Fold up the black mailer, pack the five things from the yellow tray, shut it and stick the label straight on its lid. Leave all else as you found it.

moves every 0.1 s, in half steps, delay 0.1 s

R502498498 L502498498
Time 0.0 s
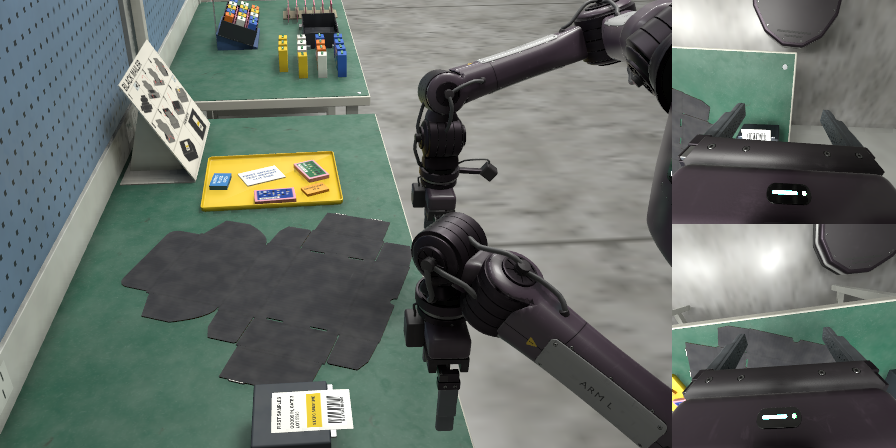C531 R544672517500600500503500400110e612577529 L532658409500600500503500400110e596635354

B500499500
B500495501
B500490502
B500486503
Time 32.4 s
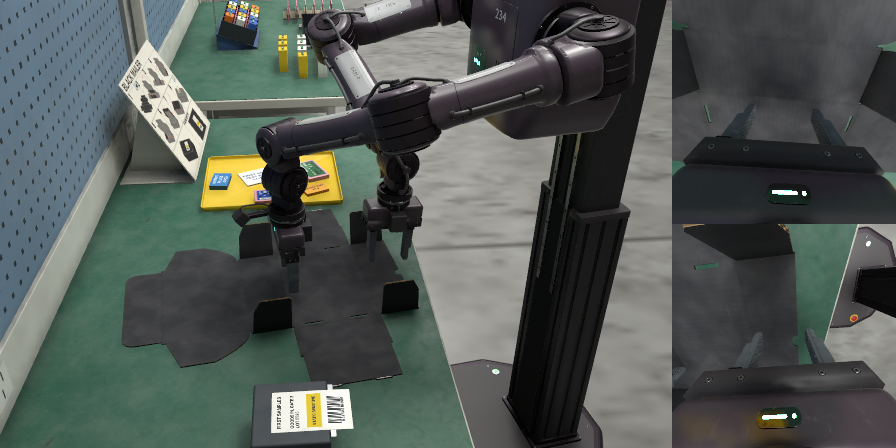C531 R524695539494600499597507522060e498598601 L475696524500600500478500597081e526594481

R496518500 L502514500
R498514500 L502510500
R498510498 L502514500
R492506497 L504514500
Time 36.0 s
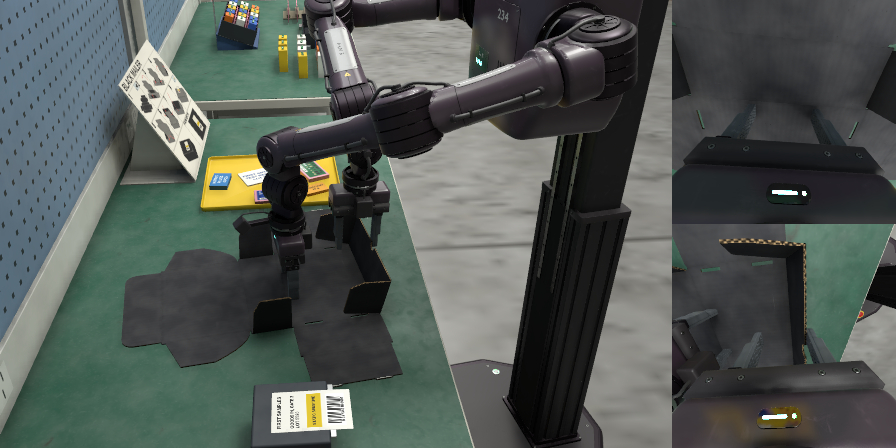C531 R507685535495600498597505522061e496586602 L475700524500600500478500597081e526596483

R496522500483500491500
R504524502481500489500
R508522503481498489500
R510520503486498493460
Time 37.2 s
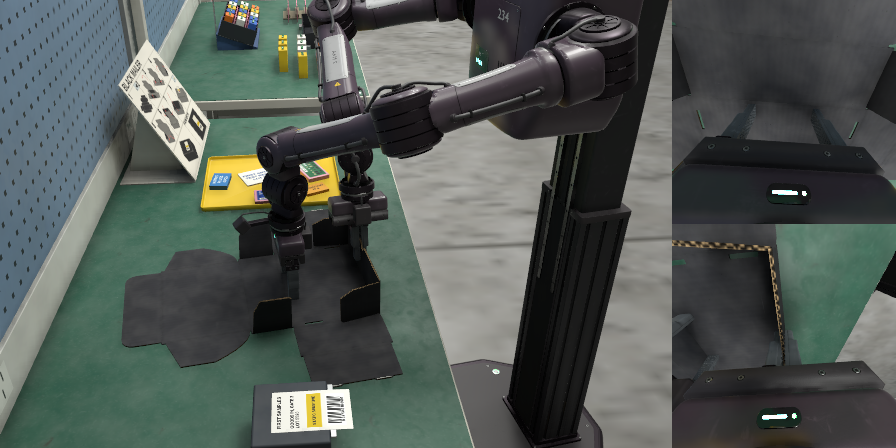C531 R511692536504598483597499523003e497592614 L475700524500600500478500597081e526596483

hold
L504476496500498500510
L505438490504494500500
L501430480510482501500
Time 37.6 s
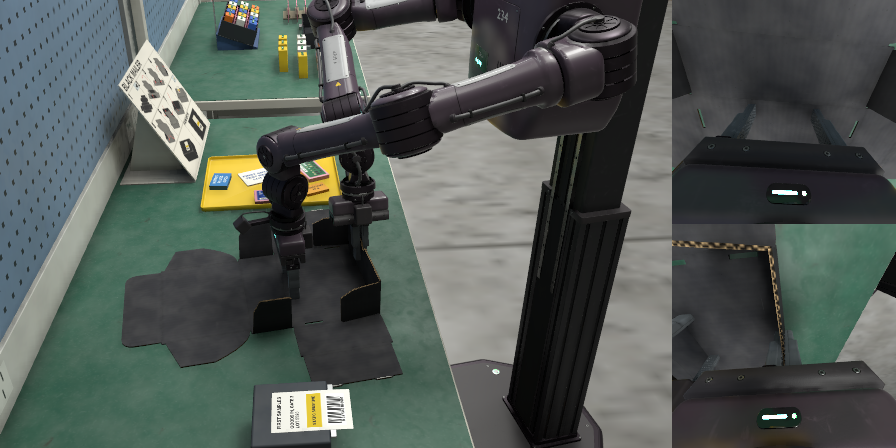C531 R511692536504598483597500522003e497592614 L476698524500600500477500597081e526595481

R500504500 L506446474514472499500e514478443
R503504492 L508454472516468499500e520482439
R503502484 L506456470518468499500
R505500478 L506462468518468499500
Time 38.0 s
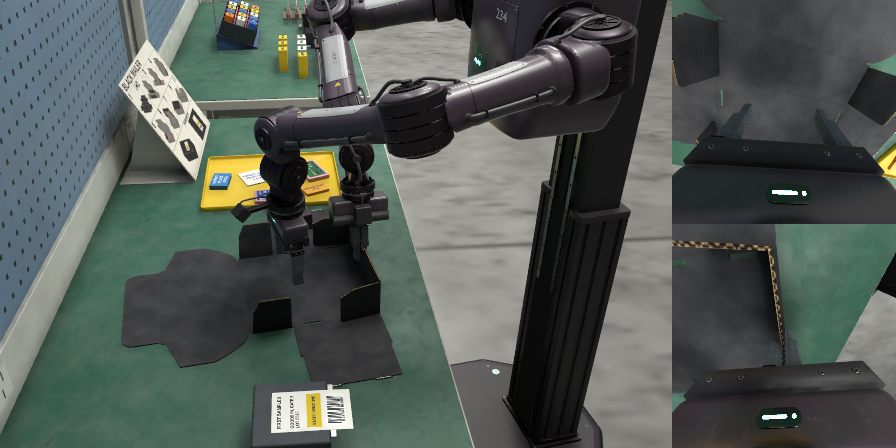C531 R511692536504598483597500522003e497592614 L476685519499600509459491591091e529589467

R507500480 L504466464516466499500
R507498486 L502472468518468497500
R506500496 L502480472520472495500
R504502500 L501488478521474489500
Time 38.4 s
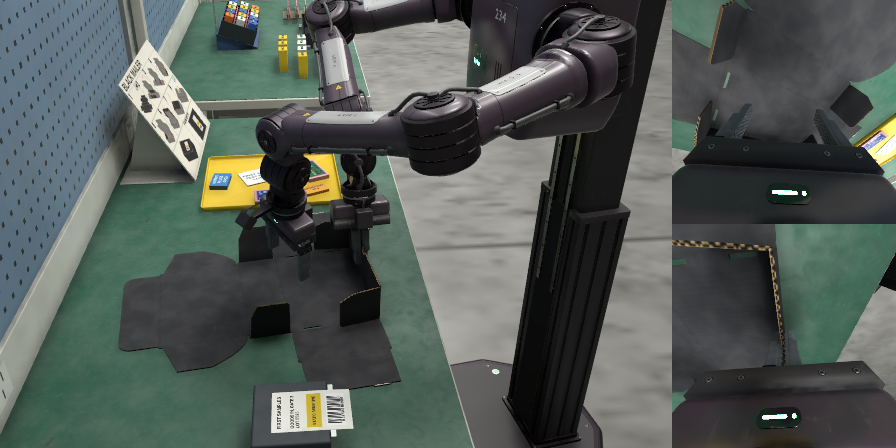C531 R511692532503598483598501522003e497593610 L476677511496597522438480576091e536588454

R504504502 L499492484523474487500
R504506502 L497496484525476488500
R504508502 L497496482525476486500
L497498482525476486500
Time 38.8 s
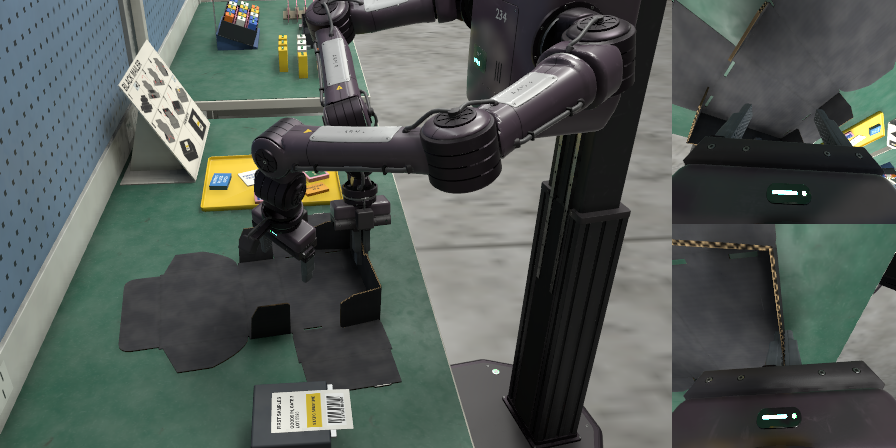C531 R511692532503598483598501522003e497593610 L476675507498592539422474558091e541591448

L497500482525476488500
L495500480525476488500
L493500482525478486500
L493500482523476485500
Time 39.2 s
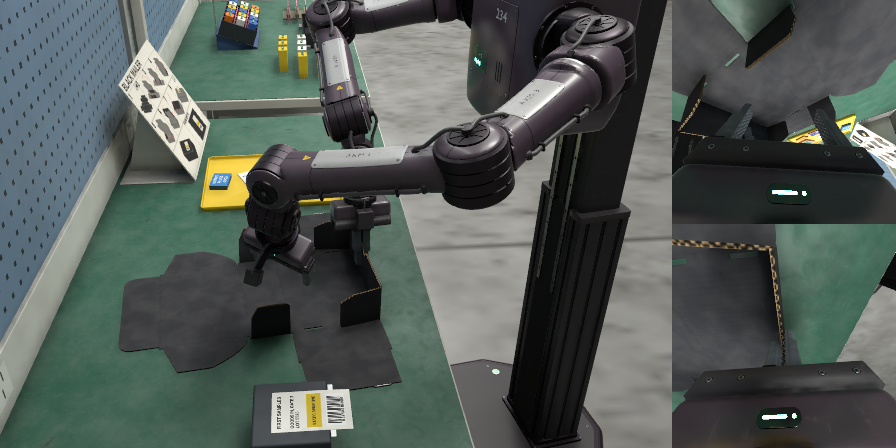C531 R511692532503598483598501522003e497593610 L475675502499583556411474536091e545595445

L493500482523476487500
L493500480525476488500
L493498480525476486500
L493498482525476486500
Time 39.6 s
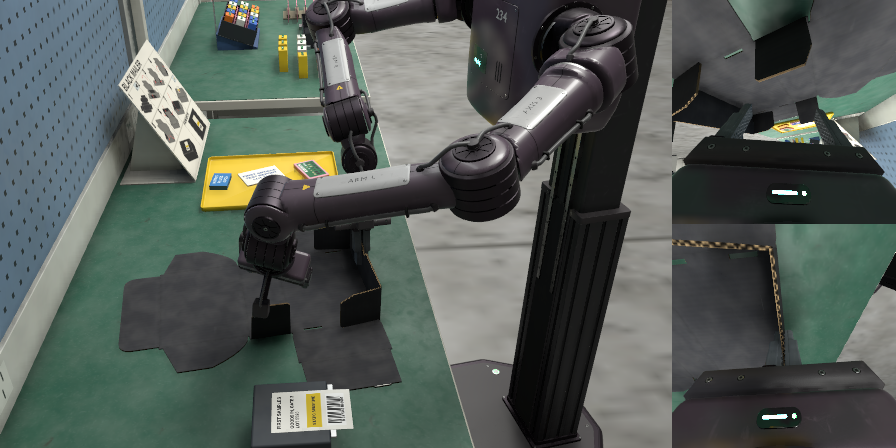C531 R511692532503598483598501522003e497593610 L473676498495572570403480515091e547599445

L493500482525476488500
L493502484523476487500
L493504486523476487500
L495508488523478487500
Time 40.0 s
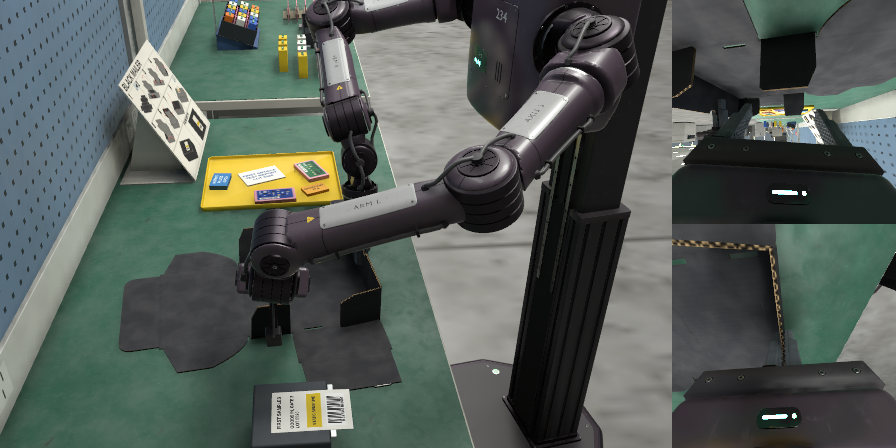C531 R511692532503598483598501522003e497593610 L470676493488558580401490493091e549604445

L497512486521480489500
L499528488514488493500
L501546492508496499500
L498556498504498502500
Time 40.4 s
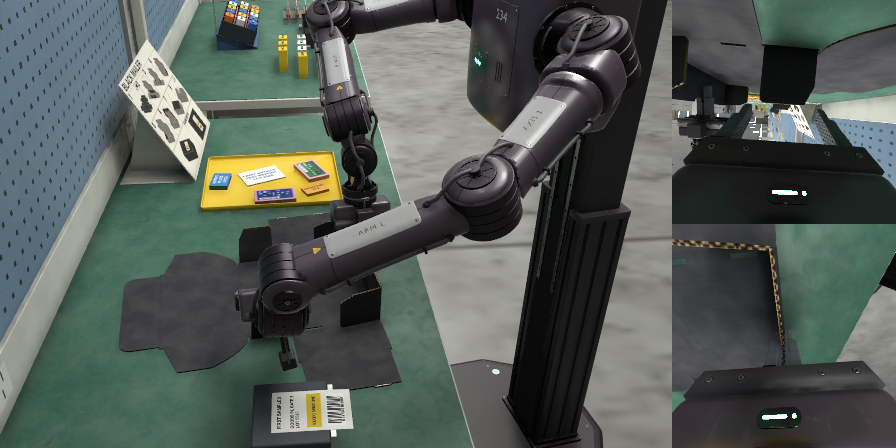C531 R511692532503598483598501522003e497593610 L469680489481547586402500479091e548608449

L504556500502500502500
L512534503502500500500
L520510505
L522498505
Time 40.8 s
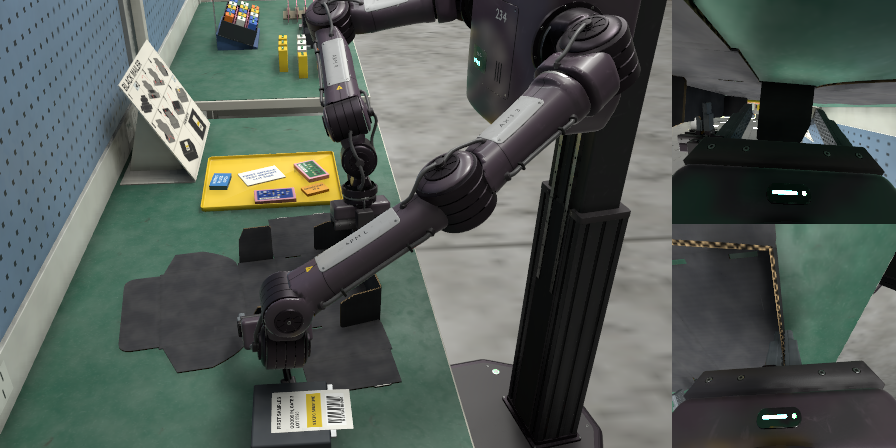C531 R511692532503598483598501522003e497593610 L470691489481544588402500478091e543612458

L522496505
L522496507
L525494510
L525488510502502500500
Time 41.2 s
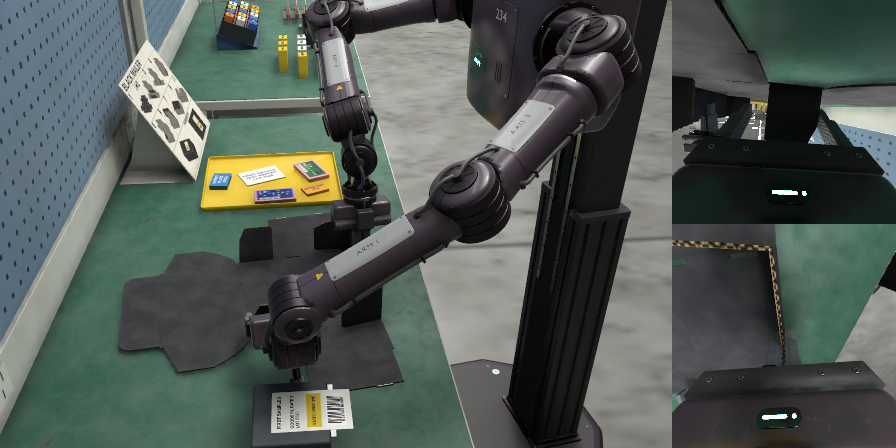C531 R511692532503598483597501523003e497593610 L473691489480544587403499478092e547613453

L528486508504502498500
L527482510506502498500
L529478510508502499500
L535476512512502501500
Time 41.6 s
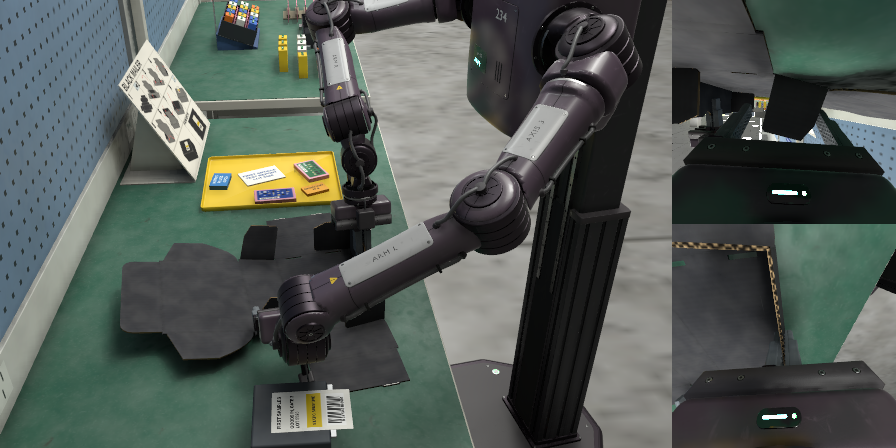C531 R512692532504598483597500524003e497593610 L476687490479542588403499478092e553614448

L541476515514502501500
L547480515514502501500
L551482515514502501500
L551490515512502499500
